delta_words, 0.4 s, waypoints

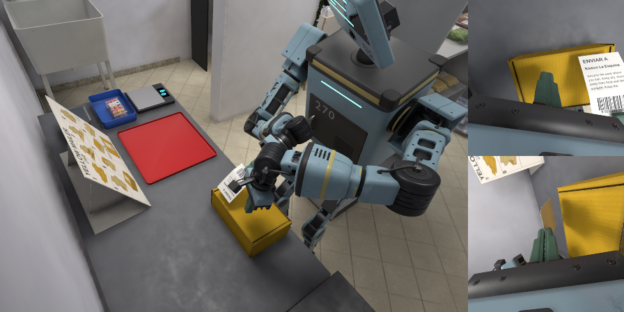R 107 686 601, -75 47 -48, 39 88 25, 0. L 106 716 477, -14 99 -3, -22 0 97, 0. Base. Camera 1734, 6 72 69, 100 -9 0

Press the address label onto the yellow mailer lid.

R left 1 away 1 tipaway 0 L left 1 away 1 tipaway 0 B488545501
